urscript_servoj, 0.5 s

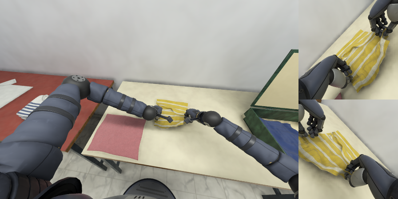R joints 40 47 -58 110 32 -61 42, 538 -173 44, 5 2 -100, 96 29 6, 0, tips 16 45 121, 21 59 125, 4 58 124, -13 54 121, -28 57 109. L joints 87 23 -118 106 32 -59 97, 528 25 42, 6 -1 -100, -97 23 -6, 4, tips 15 -38 124, 21 -57 125, 4 -57 125, -13 -56 122, -28 -60 109. Torso joints 701. Base. Head 10 45. Camera 130 14 615, 70 12 -71, 17 -99 0
servoj([0.7001, 0.8276, -1.0120, 1.9208, 0.5661, -1.0614, 0.7302]) # right
rq_move(255) # right
set_thumb([0.016, 0.045, 0.121]) # right
set_index([0.021, 0.059, 0.125]) # right
set_middle([0.004, 0.058, 0.124]) # right
set_ring([-0.013, 0.054, 0.121]) # right
set_little([-0.028, 0.057, 0.109]) # right
servoj([1.5239, 0.3995, -2.0654, 1.8431, 0.5646, -1.0250, 1.6877]) # left
rq_move(243) # left
set_thumb([0.015, -0.038, 0.124]) # left
set_index([0.021, -0.057, 0.125]) # left
set_middle([0.004, -0.057, 0.125]) # left
set_ring([-0.013, -0.056, 0.122]) # left
set_little([-0.028, -0.060, 0.109]) # left
set_torso([0.701])
set_base([0.000, 0.000, 0.0000])
set_head([0.1730, 0.7859])

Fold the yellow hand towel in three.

set_thumb([0.017, 0.055, 0.117]) # right
set_index([0.020, 0.049, 0.122]) # right
set_middle([0.004, 0.056, 0.123]) # right
servoj([1.5202, 0.3932, -2.0633, 1.8287, 0.5763, -1.0162, 1.6802]) # left
rq_move(185) # left
set_thumb([0.015, -0.024, 0.125]) # left
set_index([0.021, -0.069, 0.125]) # left
set_middle([0.004, -0.069, 0.125]) # left
set_ring([-0.013, -0.069, 0.122]) # left
set_little([-0.028, -0.071, 0.110]) # left
